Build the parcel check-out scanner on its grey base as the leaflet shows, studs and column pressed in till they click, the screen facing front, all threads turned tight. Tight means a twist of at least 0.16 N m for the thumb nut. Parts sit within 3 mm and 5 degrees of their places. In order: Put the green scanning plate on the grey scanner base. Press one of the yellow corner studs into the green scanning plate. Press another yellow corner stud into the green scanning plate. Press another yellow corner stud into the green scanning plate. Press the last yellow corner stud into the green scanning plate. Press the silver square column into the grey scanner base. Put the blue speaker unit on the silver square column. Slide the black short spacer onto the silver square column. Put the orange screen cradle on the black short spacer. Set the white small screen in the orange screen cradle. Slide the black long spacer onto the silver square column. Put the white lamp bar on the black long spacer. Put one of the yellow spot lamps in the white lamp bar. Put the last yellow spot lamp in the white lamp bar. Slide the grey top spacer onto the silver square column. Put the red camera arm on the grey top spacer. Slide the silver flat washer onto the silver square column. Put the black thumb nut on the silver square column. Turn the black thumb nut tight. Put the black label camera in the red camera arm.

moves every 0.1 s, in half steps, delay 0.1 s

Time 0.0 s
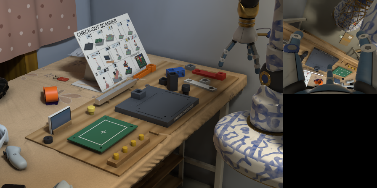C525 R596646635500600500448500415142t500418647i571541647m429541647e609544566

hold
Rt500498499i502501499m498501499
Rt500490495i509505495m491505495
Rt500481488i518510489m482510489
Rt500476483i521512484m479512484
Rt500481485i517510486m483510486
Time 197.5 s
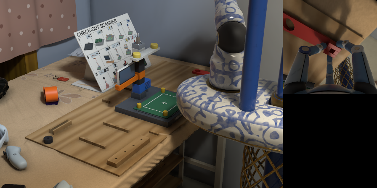C525 R594698739493600504580508441035t500481646i525514647m474514647e579577683

Rt500516491i471485484m528485484
Rt500515492i472487485m528488485
Ri472488485
hold
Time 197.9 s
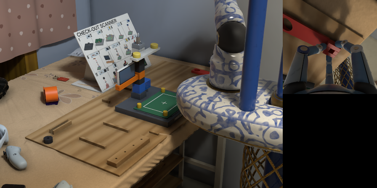C525 R594698739493600504580508441031t500481644i524510646m476511646e579577683

hold
R500494500
R497486499500498500500
R490466492500490500500
R483446482502478499500
R466426469501462497500
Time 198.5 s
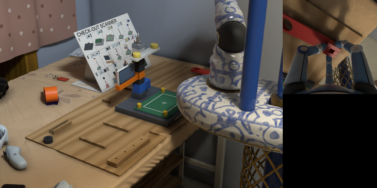C525 R594695738493600504582508443031t500481644i524510646m476511646e579575682

R447414454502446496500
R433412442501430495500
R425416433500422496500
R419420430500414496500i471489485m528489486
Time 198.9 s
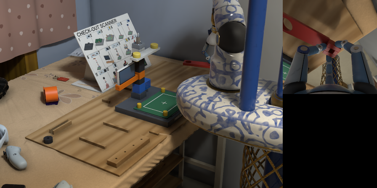C525 R584678730495600504597506477031t500482644i524510646m476511646e574558671

R416422429500410496500
R416424429499406494500e494440422
R413426428499402494500
R414426430498400497500
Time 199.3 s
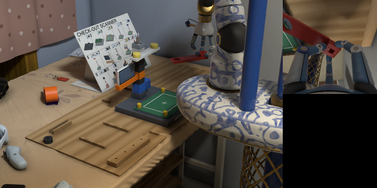C525 R566662715497600503592502540031t500482644i523511646m476511646e570543655

R413426431495400496500t500513494
R412426434497400495500
R410426435498400497500
R410426435496400498500
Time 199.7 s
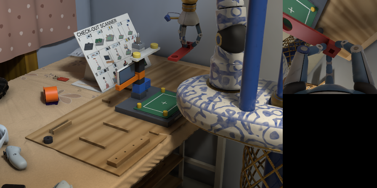C525 R548646701499600502543499590031t500482644i523511646m476511646e569535639

R410426437494404497500
R408424438494406497500
R406424439495410499500
R405426442495418499500
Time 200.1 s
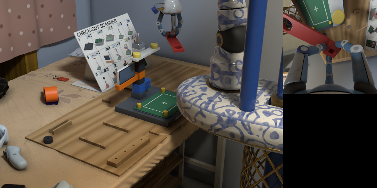C525 R529631688501600500474501597031t500482644i523511646m476511646e569531628

R402428444495422499500i471490484m529490485
R404444452496436500500
R410464458496450500500
R431490469497466499500
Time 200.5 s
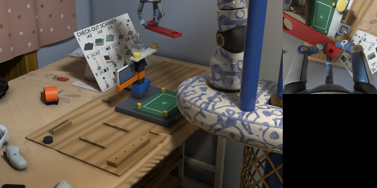C525 R510617677503600499428503569031t500482644i523511646m476511646e565531626

R454512481498482501500
R476516491
R492512498
R500506500500500500500
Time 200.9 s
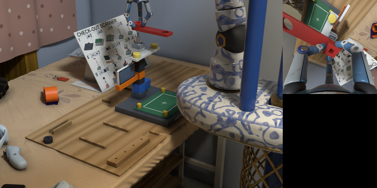C525 R499617673503600498417504556031t500482644i523511646m476511646e561532629

hold
hold
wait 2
R500502500498500501500
R501504502496500500500
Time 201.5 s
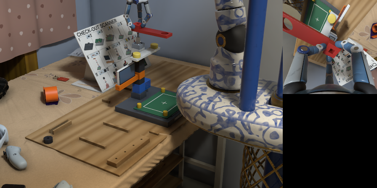C525 R499618673503600498417504556031t500482644i523511646m476511646e561533629

R503508501
R503510501
R500510500
R500508500
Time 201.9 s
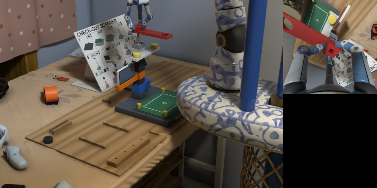C525 R499620673503600496417504556031t500482644i523511646m476511646e560533630

R500508500t500512494i470490483m530491485
R500508500
R500510500
R500510500
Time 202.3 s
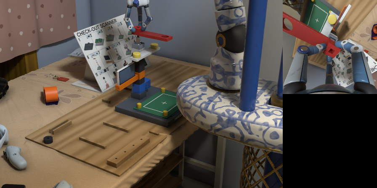C525 R499622673503600496417505556031t500482644i523511646m476511646e560533631

R500508500
R500508500
R500508500
R500508500
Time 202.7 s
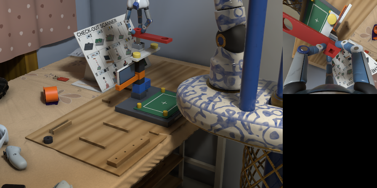C525 R499624673503600496417504556031t500482644i523511646m476511646e560533631

R502506499
R502504499
R500506500
R500508500t500511495
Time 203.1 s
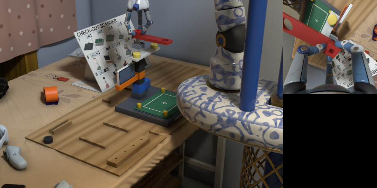C525 R499625673503600496417504556031t500482644i523511646m476511646e559534632

R500510500
R500512500
R500512500
R500510500
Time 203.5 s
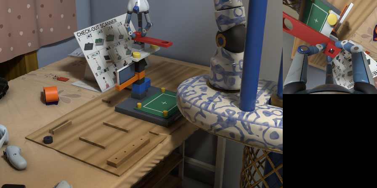C525 R499628673503600496417505556031t500482644i523511646m476511646e559534632

R500510500
R500510500
R500512500
R500512500
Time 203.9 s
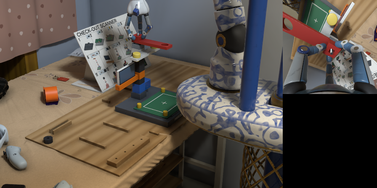C525 R499630673503600496417505556031t500482644i523511646m476511646e558534633

R500508500
hold
hold
hold
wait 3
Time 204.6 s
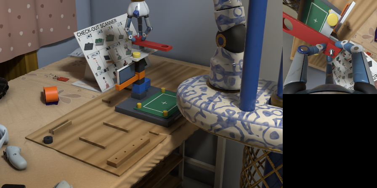C525 R499631673503600496417504556031t500481644i524511646m476511646e558535634

hold
Rt500505498i484494493m516495494
Rt500501500i499500500m501500500
Rt500499500i501500500m499500500
Rt500498500i501501500m499501500
Rt500498500i501501500m499501500
Rt500497500i501501500m498501500
Rt500489501i506505500m494505500
Rt500489501i505505500m494506500
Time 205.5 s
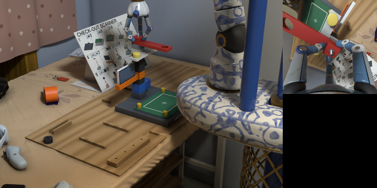C525 R499631673503600496417504556037t500478645i526512646m473512646e558535634

Rt500491501i503504500m497504500
Rt500495501m501501500
Rm502500500
hold
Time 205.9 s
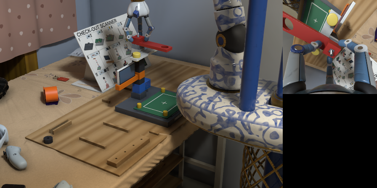C525 R499632673503600496417505556053t500466646i530517647m469517646e558535634

hold
R500496500
R500492500
R500480500
R500470500
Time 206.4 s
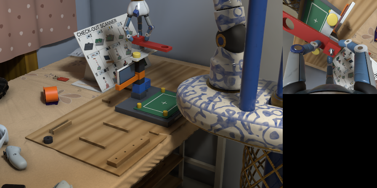C525 R499630673503600496417505556053t500466646i530517647m470517646e558535633

R500464500
R500464500
R500474500
R500486500
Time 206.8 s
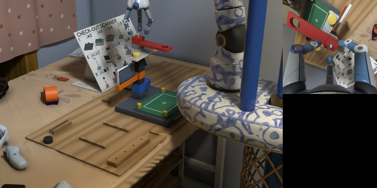C525 R499623673503600496417504556053t500466646i530517647m470517646e559533631

hold
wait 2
Rt500497501i502502501m498501501
Rt500486504i512507504m488507504
Rt500469504i526515504m474515504
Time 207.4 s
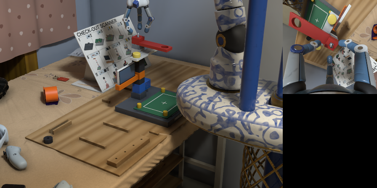C525 R499622673503600496417505556056t500464647i532518647m469518647e560533631

Rt500463500i532519500m466520500
Rt500469496i529517496m471517496
Rt500482496
Rt500491497
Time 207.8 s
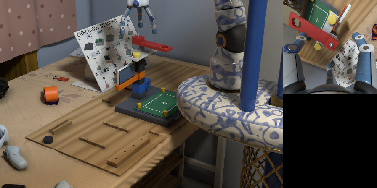C525 R499622673503600496417505556137t500423648i566538649m434538648e560533631

Rt500496499
Rt500499500
hold
R501498502t500511500i495497500m505497500
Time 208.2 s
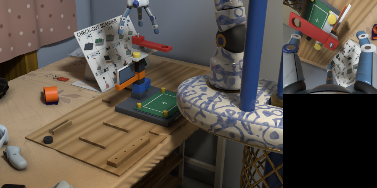C525 R499622673503600496417505556142t500418646i571541647m430541646e560533631

R499494503t500513500i491495500m510494500
R496490509t500511500i490494500m511494500
R492484521500502500500t500507500i491495500m510494500
R488488535500504500500t500506500i491495500m510494500e493512527
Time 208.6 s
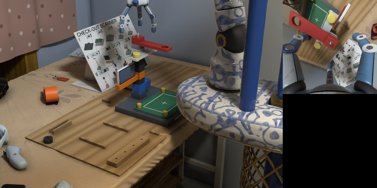C525 R498621674503600496417504556123t500431647i561535647m440534647e559533631

R485498546500504500500t500505500i491495500m510494500
R483510554500504500500t500505500i491495500m510494500
R484522556503504501500t500506500i491495500m510494500
R486530555503504501500t500507500i491495500m510494500
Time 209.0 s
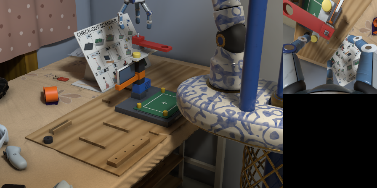C525 R495621684503600496419505558101t500438647i550529647m452527647e557537638

R488536551503504501500t500508499i491494499m510494497
R492542549501506502500t500508500i490494498m510494493
R495544547501506502500t500509500i490494493m510494489
R497546546503506501500t500508500i490494490m511494489
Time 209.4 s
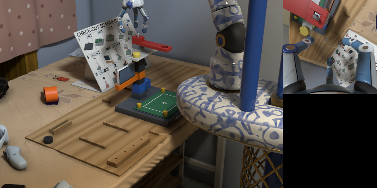C525 R493629695502600496421504561075t500448647i539522646m465520642e552543647

R498548543503506501500t500510496i489494489m510494493
R499550538503506501500t500512491i490495492m508496496
R503552536503506501500t500512489i492496496m502499499
R505554536502504503500t500512490i498499498m503499499
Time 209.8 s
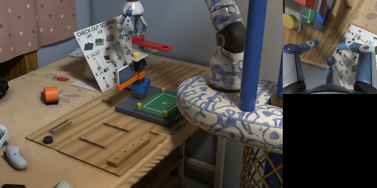C525 R493639704502600497424504565047t500462641i525515634m477513633e549549654

R508556533502504503500t500509494i497498499
R510556529503506501500t500507497m502499500
R513556525503506501500t500499503i497498499m502498499
R514558524501506502500t500499502i491495496m508495496
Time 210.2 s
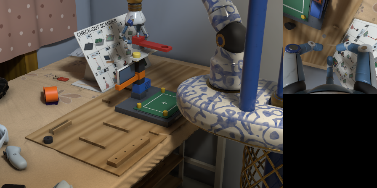C525 R495651710501600498426502568036t500473633i522513632m478513632e547555660

R518560522501506502500t500498499i500500501m500500501
R517558518503506501500t500505497i501501501m499501501
R518558515503506501500t500504498i504502502m496502502
R521560511
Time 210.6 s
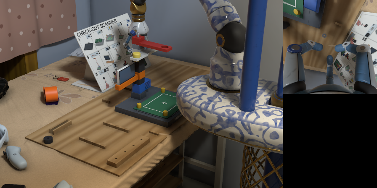C525 R498664715500600499430501571032t500473633i520512632m480512632e547560664

R522560510501504502500
R522560506501506502500
R521560504
R522560501500504500500
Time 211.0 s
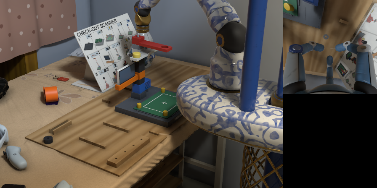C525 R502677716499600499432501574033t500475632i521512632m479512632e546565668

R520560502e502526520
R516558500503502501500e502528520
R511554498e498526515
R508546498
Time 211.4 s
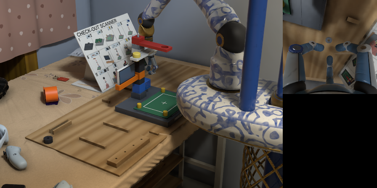C525 R506689717499600499434500575033t500475632i521512632m479512632e547571672

R504532500
R503522501500502500500
R500510500
R499504498500500500500
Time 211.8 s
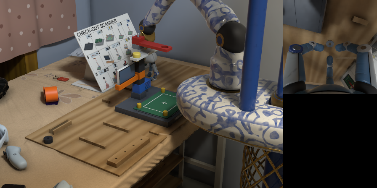C525 R507696717499600499434500575033t500475632i521512632m479512632e546575674

hold
R500500500
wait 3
R500506500
R500516500
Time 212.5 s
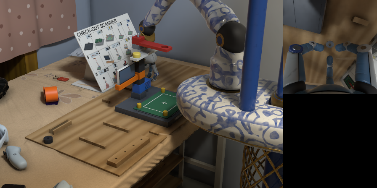C525 R507696716499600499434500575033t500475632i521512632m479512632e545575674

R500530500
R500540500
R500534500
R500520500
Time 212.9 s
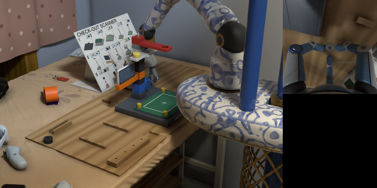C525 R507702716500600499434500575033t500475632i521512632m479512632e544580676

R500508500
hold
Rm500501500
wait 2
R500502500i501501500
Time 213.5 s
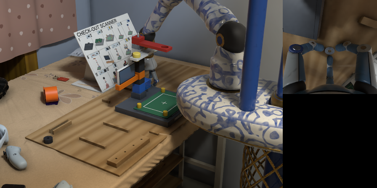C525 R507705716499600499434500575033t500475632i521512632m479513632e544582676

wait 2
R500502500i501501501
hold
Rt500503501i498500501m502499501
Rt500505500i496498500m504498500
R500504500m504497500
Rt500504500i496498500m504497500
R502502499t500503500i496498500m504497500
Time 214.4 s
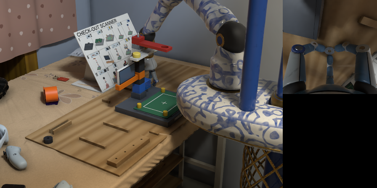C525 R507705717499600500434500575026t500479632i519511632m482511632e543582676

Rt500503500i496498500m504498500
Rt500503500i496497500m504498500
Rt500503500i496498500m502499500
Rt500500499i498499499m502499499
Rt500502498i496497497m505497497
hold
Ri496498497m504498497
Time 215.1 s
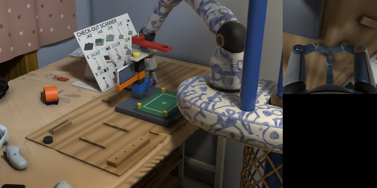C525 R507705717499600500434500575019t500482632i516509632m485508632e544581676

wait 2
R500496500i496498498m504498498
R500490500
R500472500
R503452501500498500500
R505428501500496500500
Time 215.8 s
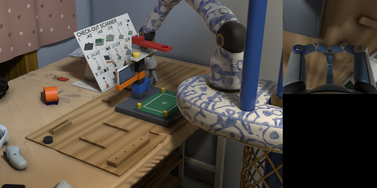C525 R507702717499600500434500575019t500482632i515509632m485508632e544580676

R507410500500494500500
R508402498498494501500
R510398497498494501500
R510396494499492498500
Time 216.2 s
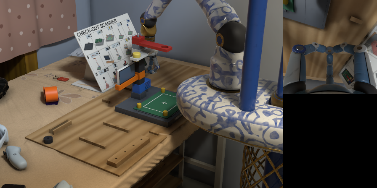C525 R508685716499600500431499573019t500482632i515509632m485508632e549567671

R509398488499492498500
R507398480499492498500
R505400474497492499500
R500402465497492499500
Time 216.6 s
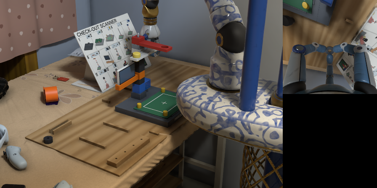C525 R510663714499600500427499569019t500482632i515509632m485508632e554554663

R496406458497492499500
R491410450499490498500
R488416444500490500500
R483420436498492501500
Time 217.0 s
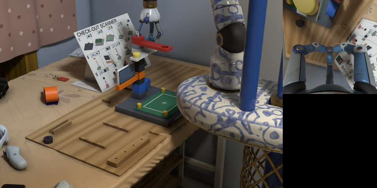C525 R509643705499600500423499564019t500482632i515509632m485508632e558544652

R480424431497492499500
R475432426499492498500
R470440422499494498500
R468454419497494499500
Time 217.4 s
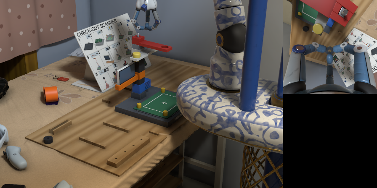C525 R505628692499600501419499559019t500482632i515509632m485508632e561536639

R470470425497496499500
R475492443
R481506460500498500500
R491510480
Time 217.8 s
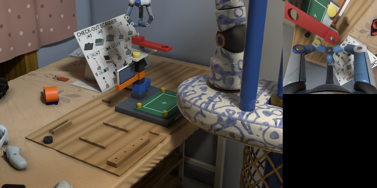C525 R499621676500600500418500557019t500482632i515509632m485508632e561533631

R498508492
R499504498498500501500
R500502500
hold
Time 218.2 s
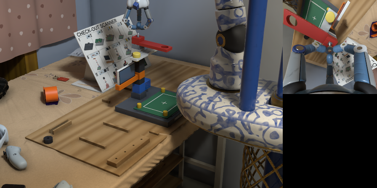C525 R498623674499600500417500556019t500482632i515509632m485508632e561533630

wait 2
R500502500
R498506501
R498510501
R500510500e502504511
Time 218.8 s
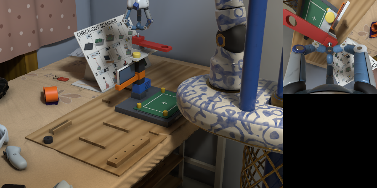C525 R498624674499600500417500556019t500482632i515509632m485508632e561533631

R500510500
R500510500m503497498
R499510498
R500508500
